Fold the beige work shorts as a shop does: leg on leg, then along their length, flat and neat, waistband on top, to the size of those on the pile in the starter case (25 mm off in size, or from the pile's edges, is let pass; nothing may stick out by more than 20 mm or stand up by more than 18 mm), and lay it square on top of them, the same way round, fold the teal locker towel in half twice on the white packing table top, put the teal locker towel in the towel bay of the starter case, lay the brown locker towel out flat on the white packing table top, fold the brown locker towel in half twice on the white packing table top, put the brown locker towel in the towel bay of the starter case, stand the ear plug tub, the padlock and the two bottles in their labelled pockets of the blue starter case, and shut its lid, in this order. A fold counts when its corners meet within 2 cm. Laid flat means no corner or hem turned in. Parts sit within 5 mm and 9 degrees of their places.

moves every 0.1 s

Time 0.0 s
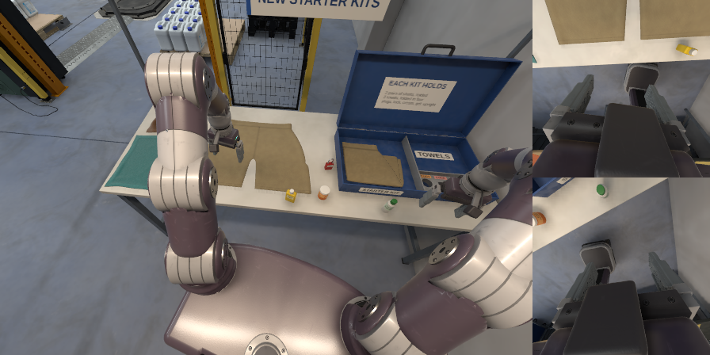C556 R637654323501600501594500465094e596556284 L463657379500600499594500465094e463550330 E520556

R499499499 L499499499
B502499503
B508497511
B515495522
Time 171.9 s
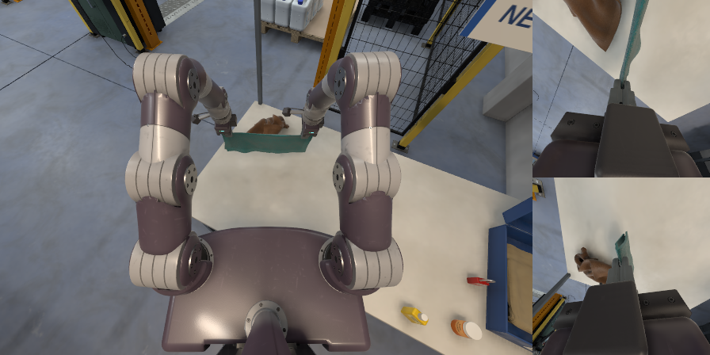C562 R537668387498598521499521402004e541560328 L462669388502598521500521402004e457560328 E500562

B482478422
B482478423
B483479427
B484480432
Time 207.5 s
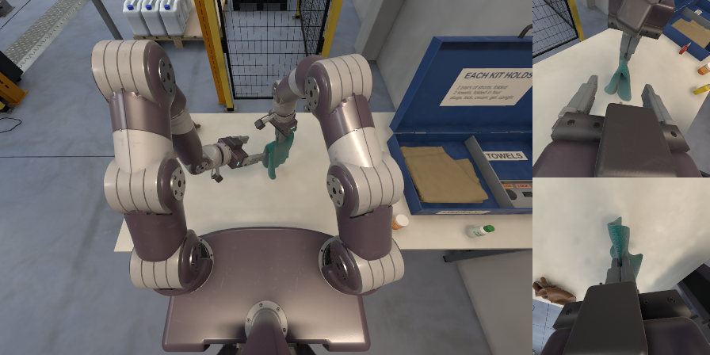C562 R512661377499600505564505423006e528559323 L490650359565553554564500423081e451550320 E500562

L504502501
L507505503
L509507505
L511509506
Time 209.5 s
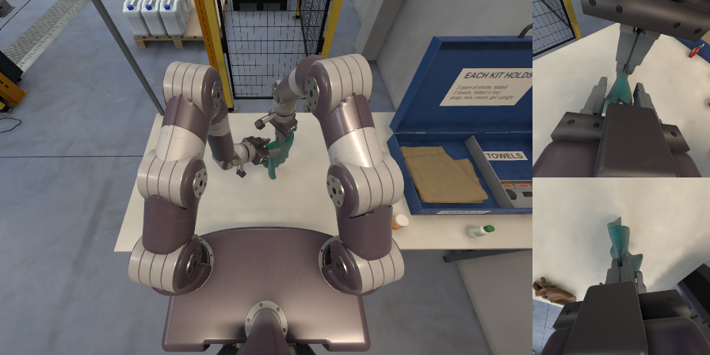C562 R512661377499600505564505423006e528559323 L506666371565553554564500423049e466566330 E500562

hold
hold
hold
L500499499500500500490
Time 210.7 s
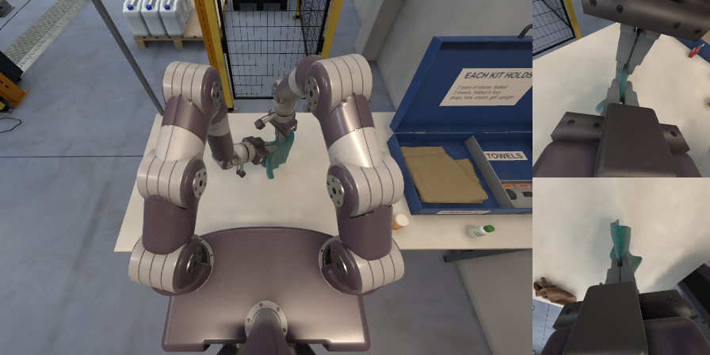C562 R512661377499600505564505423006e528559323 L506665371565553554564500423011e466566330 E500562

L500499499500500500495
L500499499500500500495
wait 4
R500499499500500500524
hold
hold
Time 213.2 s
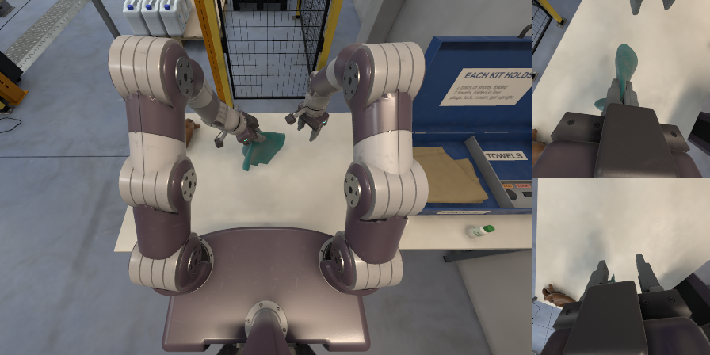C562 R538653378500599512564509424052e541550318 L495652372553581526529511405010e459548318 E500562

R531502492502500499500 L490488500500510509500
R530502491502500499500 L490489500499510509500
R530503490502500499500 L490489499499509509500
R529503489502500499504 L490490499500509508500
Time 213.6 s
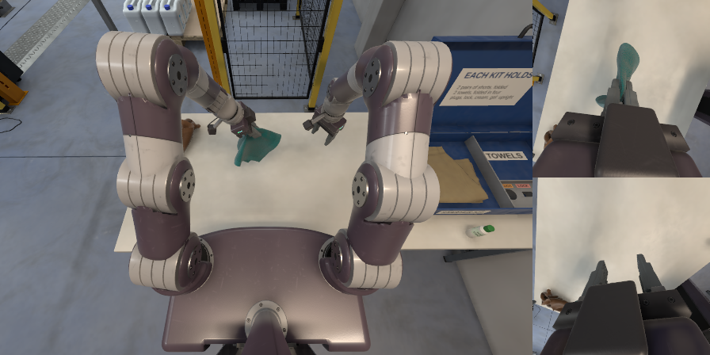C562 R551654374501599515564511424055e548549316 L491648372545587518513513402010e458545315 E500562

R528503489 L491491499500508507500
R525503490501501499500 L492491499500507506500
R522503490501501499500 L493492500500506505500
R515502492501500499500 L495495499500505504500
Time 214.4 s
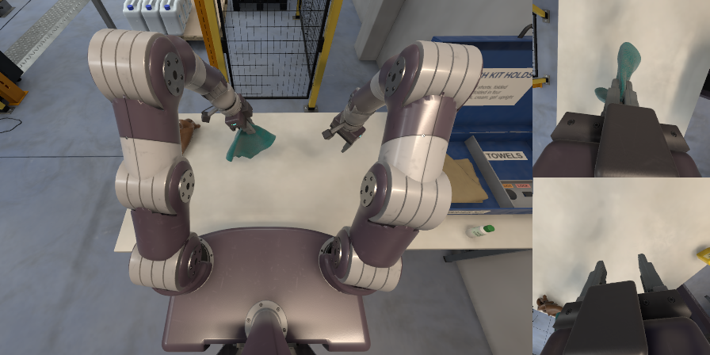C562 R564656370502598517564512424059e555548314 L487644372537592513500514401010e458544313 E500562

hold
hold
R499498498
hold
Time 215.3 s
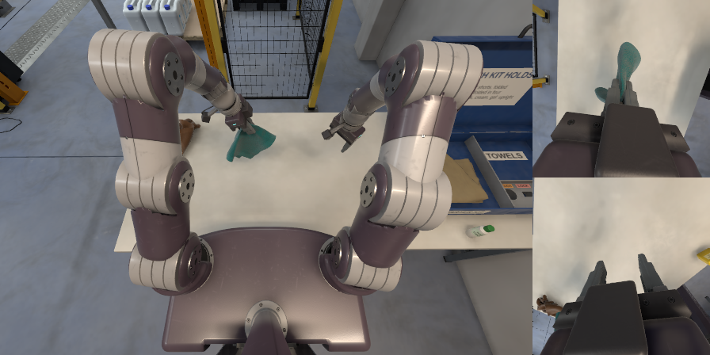C562 R564656369503598519565513425059e554548313 L487644372538592513500514401010e458544313 E500562

R496498500508494497500 L499499498
R495498500509493497500 L499499498500501498500
R495498501510493497500 L499500498
R496498501510493497500 L499500499500501498500
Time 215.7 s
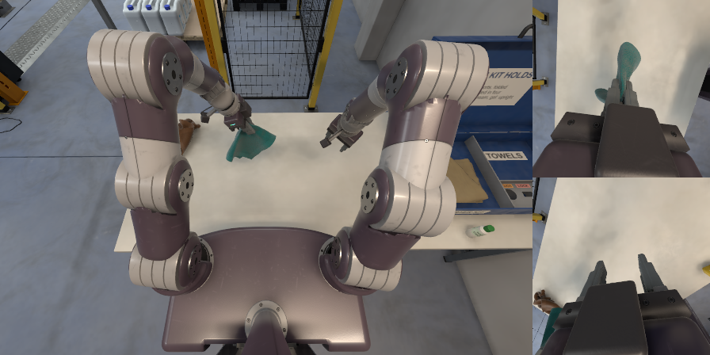C562 R562656370505594532573519434059e553546310 L486644372540591512500514401010e457544314 E500562

R495498501510493497500 L499500499500501498500
R495498500510493496500e496505486 L499500499500501498500e499501502
R495497500510492495500e494515473 L499500498500501498500e498501502
R494497500510492495497e494524464 L499499498500500498500e499501502
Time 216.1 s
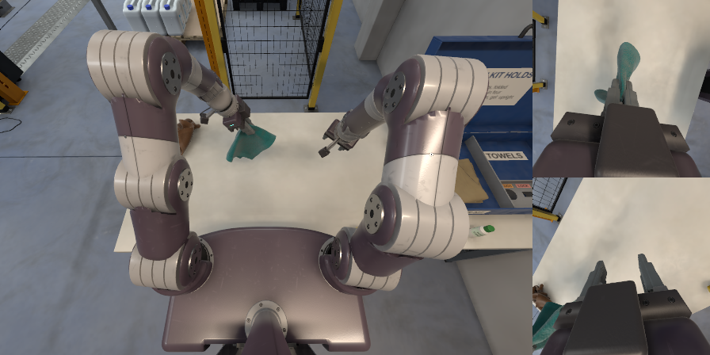C562 R560655371506588547581523446059e551548303 L486644372543590512500513401010e456545314 E500562

R494498499510491495500e494527463 L498499498500501498500e500501501
R493500499509491494500e494525469 L498500498500501497500e499502502
R495500499507492494500e496514483
R495499499506493495500e498503494 L499500499499501498500
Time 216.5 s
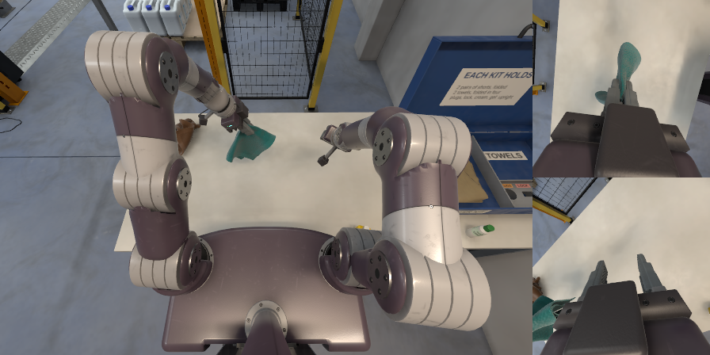C562 R558654372507580559589522460056e549557291 L486644372546588512500513401010e455545316 E500562

R494499499505493496500 L499500499499501498500
R494499499504492496500 L499500499500501498500
R493498499504491494500e499498501 L499500498500501498500
R492496499503490493500e498495505 L499500497500500497500e499501503
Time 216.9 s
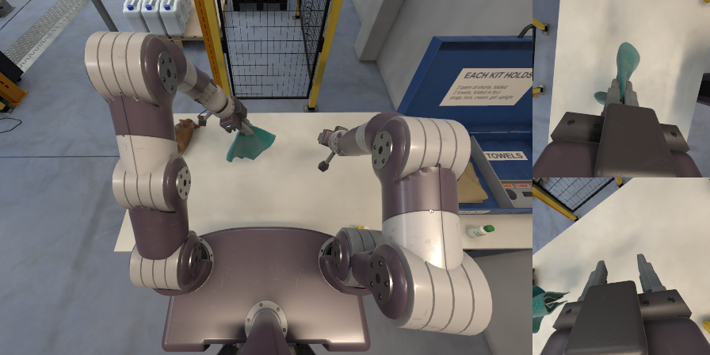C562 R556654372506575566595517473056e548557290 L485645372549587511500512401010e454546316 E500562

R491497499501489493500e499493507 L499500498499501497500e497503502
R491498499500488494497e500494506 L499501499499501497500
R491497499500487496500e501492508 L499500499500501497500e498503503
R491496498500486497500e503489512 L498500498500501496500e499501501
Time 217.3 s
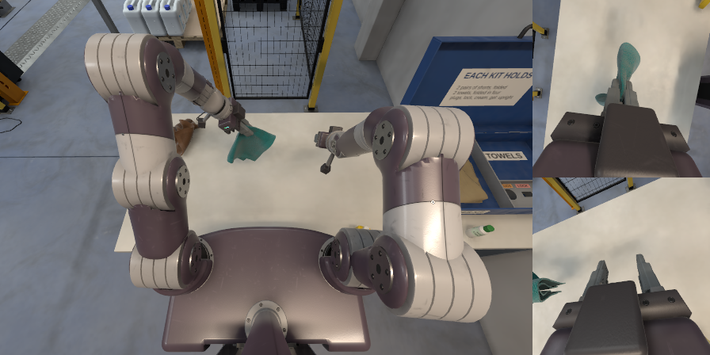C562 R552653372500574567599508490053e548554293 L485645372553584510500512401010e453547317 E500562

R491496498500485499500e505489514 L498500497499501496500e496502502
R490495499500484500500e507489515 L499500498499501497500e498502502
R490496498500484502500 L499501499499501497500
R490496498500483503497 L499501498499501497500
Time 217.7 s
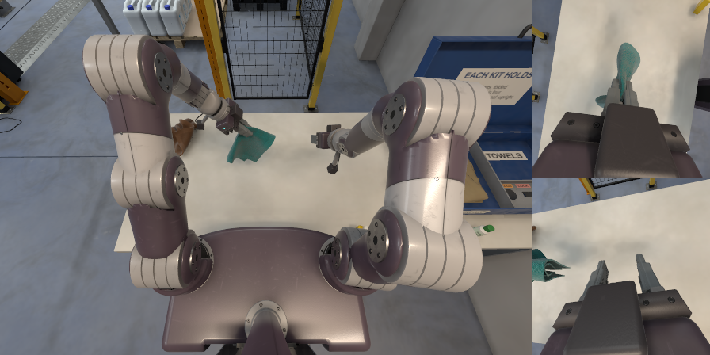C562 R548651372485574565599507514053e551549298 L485646372557582509500511401010e451548319 E500562

R489496498501482503497 L499500498500501496500
R489496498501482504500 L499500498500501496500
R489496498501482504500 L498500498499501497500
R490496498502482504500 L498500498499501497500
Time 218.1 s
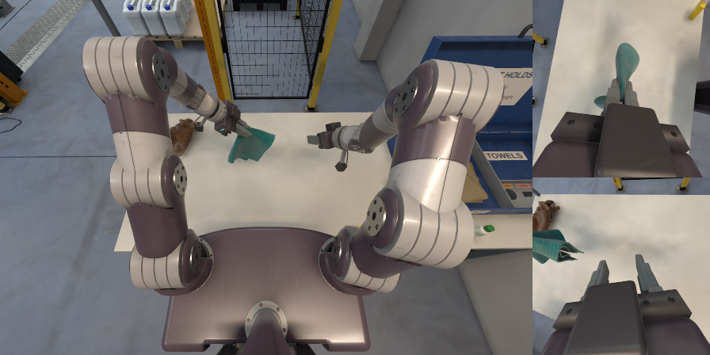C562 R543650371465573559591512540050e555548303 L484646371561579508500510401010e449549320 E500562

R490496498502483503500 L499500498500501497500
R490496498502483503500 L499500498500501497500
R490496498503484502500 L499500498499501496500
R490497498503485502500 L499501498499501496500
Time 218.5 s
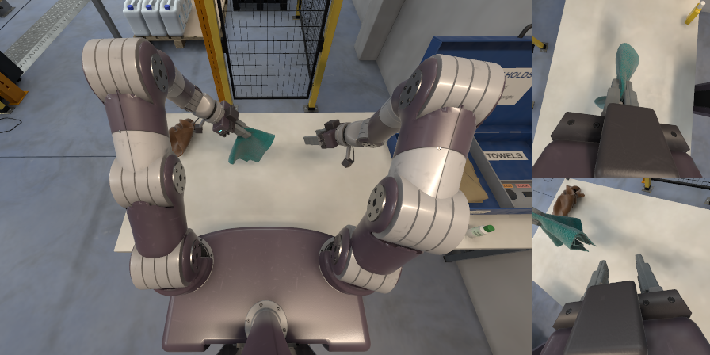C562 R539648371448569550577513562050e559549307 L484646371565575507500510400010e448550321 E500562

R490497498503485502500 L498501498499501497500
R491497498503485502500 L498500498499500497500
R492497498503486502500 L499500498500500497500
R492497498503486502500 L499500498500501497500
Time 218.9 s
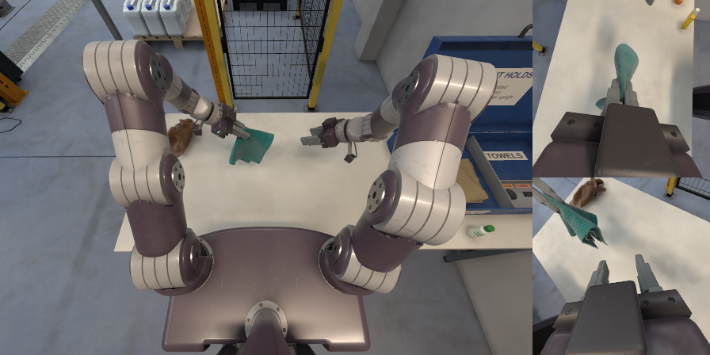C562 R535647370436566540561512578050e561551311 L483647371569572507500509400010e446552322 E500562

R492497499503486502500 L499500498499501497500
R491497499503487502500 L499500498499501497500
R491497498503487503500 L499500498500501497500
R492497498503487503500 L499500498500501497500
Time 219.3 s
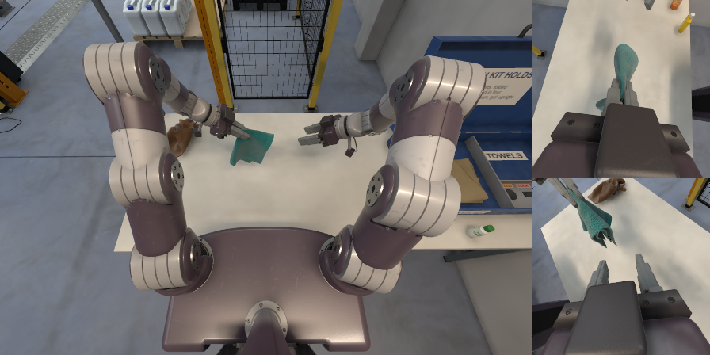C562 R531647370427562528543510590050e562554315 L483647370572569506500509400010e445553323 E500562

R493497499503488503500 L499500498499501497500
R493497499503489503500 L499500498499501497500
R493498498503490503500 L498500498
R493498498503490503500 L499500498500500498500
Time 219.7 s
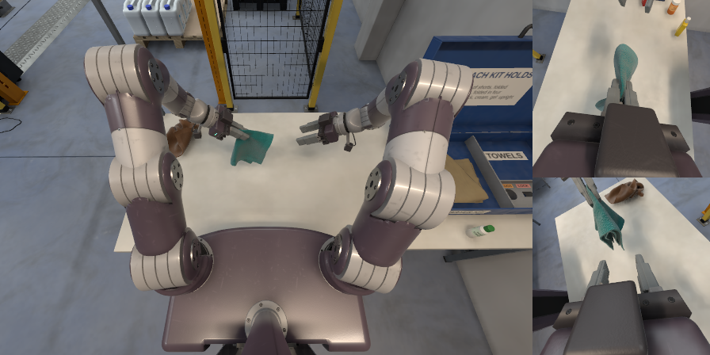C562 R528646370421558517526507596050e562558318 L482648370574567505499508400010e444555324 E500562

R493498499503490503500 L499500498500500497500
R494498499503491503500 L499500498499501497500
R495498498503492503500 L499500499499501498500
R495498498503493503500 L500500499500501498500
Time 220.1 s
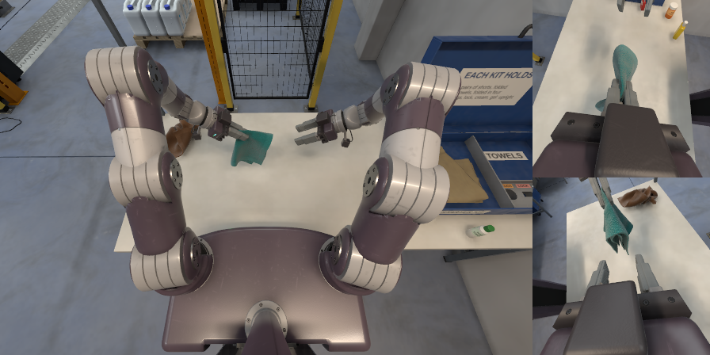C562 R525645370416554508512504599050e562561322 L482648370577564504500507400010e443556325 E500562

R495498499502493503500 L500500498
R495498499502493503500 L499500498499500498500
R496498499503494503500 L499499498
R497499498 L499499498500501499500
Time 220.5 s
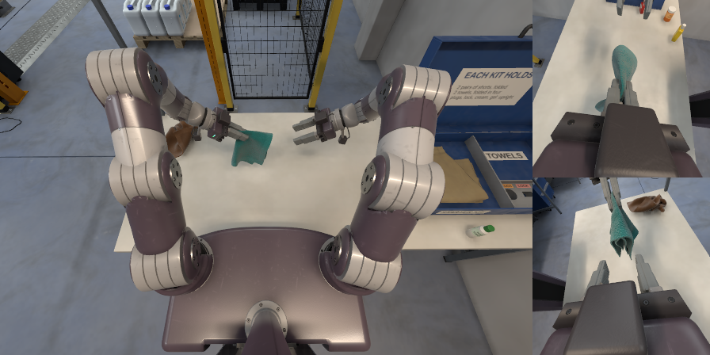C562 R523645370414550501502500600050e562564324 L482648370579562504500507400010e442557326 E500562

hold
R499499499500499500500
R500499499
hold
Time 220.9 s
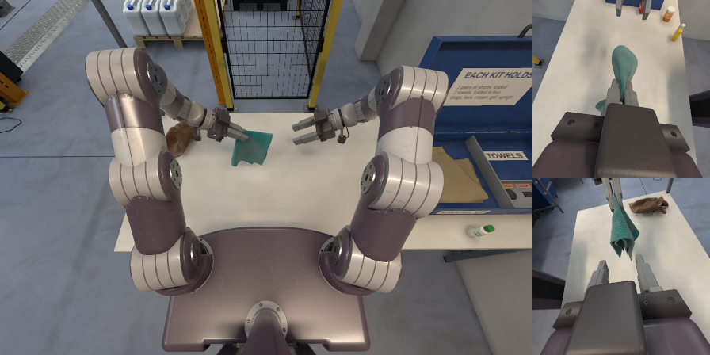C562 R523645370413550500500500600050e562565325 L482648370579561504499507400010e442557326 E500562

hold
hold
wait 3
R497501502
R493503506
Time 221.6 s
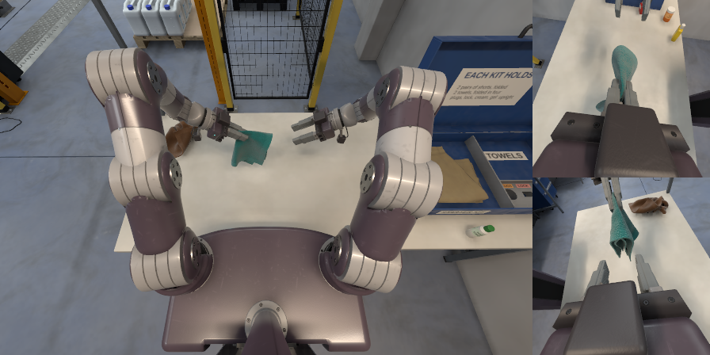C562 R522645371413550500500500600050e562565325 L482648370579562504499507400010e442557326 E500562

R491504508
R490505509
R488506509
R487507508
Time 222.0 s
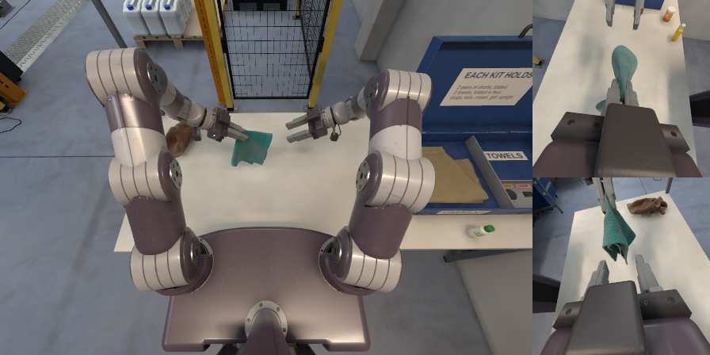C562 R517648375413550500500500600050e559568328 L482648370579562504499507400010e442557326 E500562

R486508505
R486508504
R487508502
R488507501
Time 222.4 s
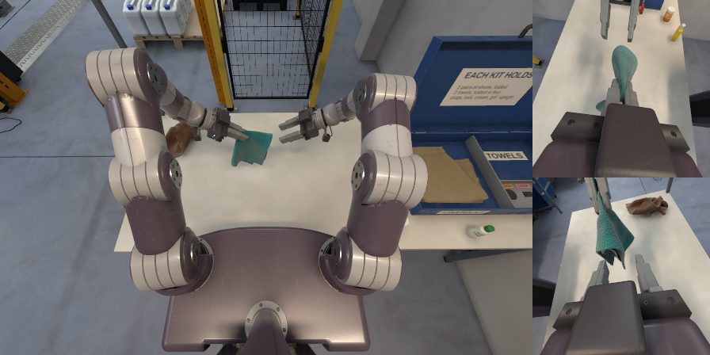C562 R511652377413550500500500600050e556572330 L482648370579561504499507400010e442557326 E500562

R489506500
R491505499
R495503499
hold
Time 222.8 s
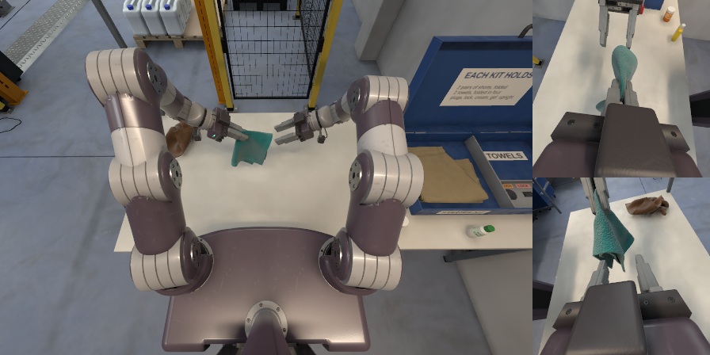C562 R508654377413550500500500600050e554574331 L482648370579561504499507400010e442557326 E500562

hold
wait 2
R498501500
R495502502
R493504501
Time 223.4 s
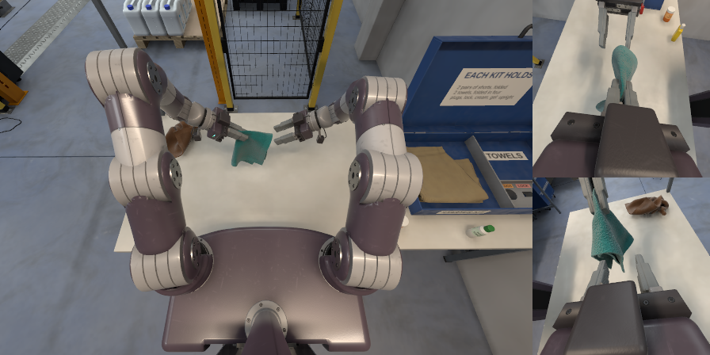C562 R507655378413550500500500600050e553574332 L482648370579561504499507400010e442557326 E500562

R492505500
R491505499
R490505499
R490505499
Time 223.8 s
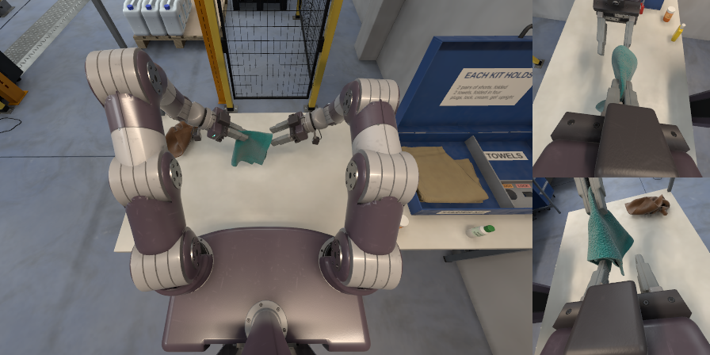C562 R503658378413550500500500600050e551576333 L482648370579561504499507400010e442557326 E500562

R490504499
R492503499
R494503499
hold
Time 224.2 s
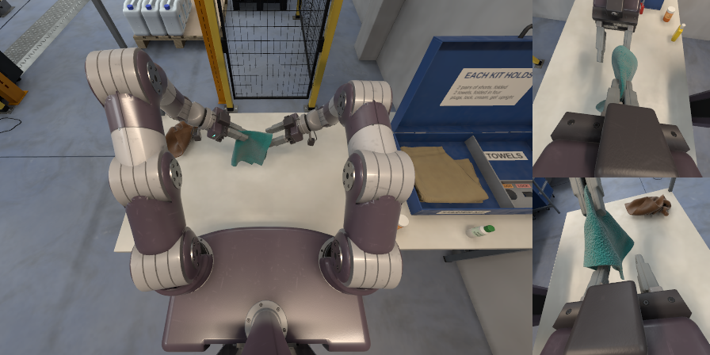C562 R499660378413550500500500600050e549578334 L482648370579561504499507400010e442557326 E500562

R499500498
hold
hold
R500496499 L500499499499500499500
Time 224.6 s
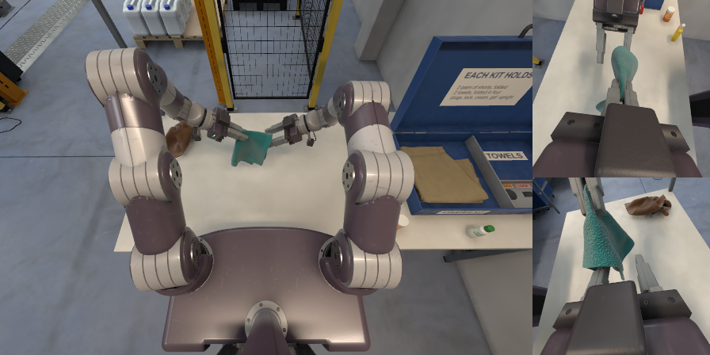C562 R499660378413550500500500600050e548578334 L482648370579561504499507400010e442557326 E500562

R500493499
R500491499 L500499499499501498500
R500490499 L501499498498501497500
R500489499 L500499498498500497500
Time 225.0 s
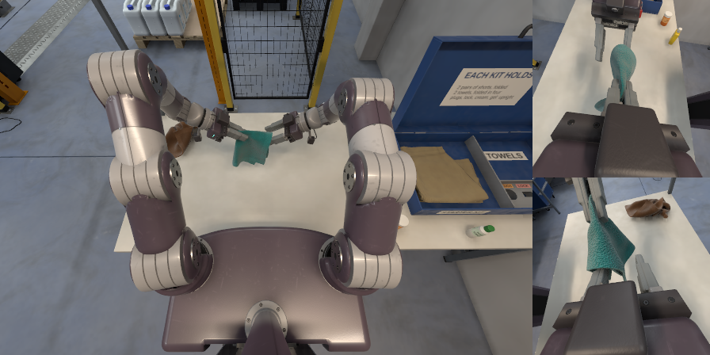C562 R499656378413550500500500600050e548575333 L482648370581559502499505400010e441558327 E500562

R500489499 L500499499498500497500
R500489499 L500499499498500497500
R500488499 L501500498498501498500
R500489499 L501499498498501498500
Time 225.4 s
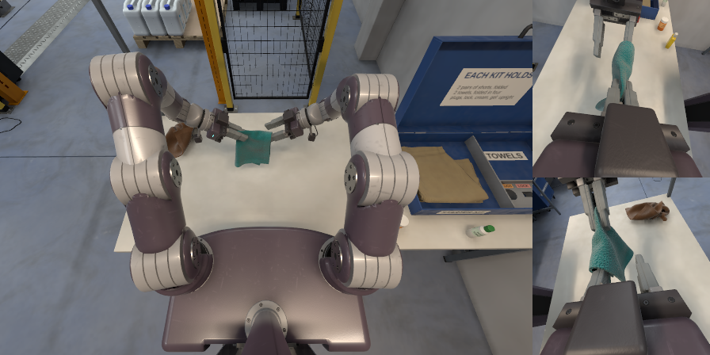C562 R499652378413550500500500600050e548572331 L482649370583556501499502400010e440560328 E500562

R501490499 L500499499498500497500
R501491499
R500493499 L500499499498500498500
R500496498
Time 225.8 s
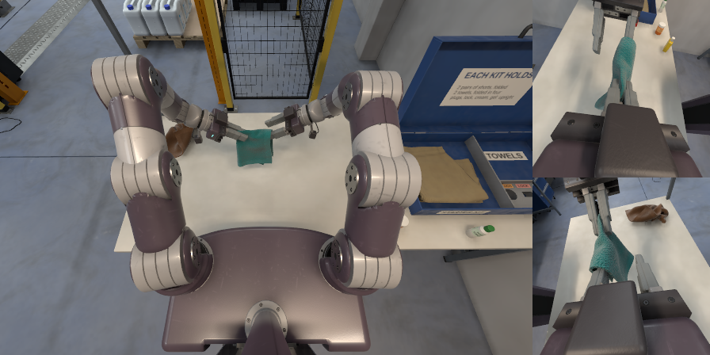C562 R499649378413550500500500600050e548570330 L482648370585553500500500400010e439562329 E500562

hold
R500499499
hold
hold
hold
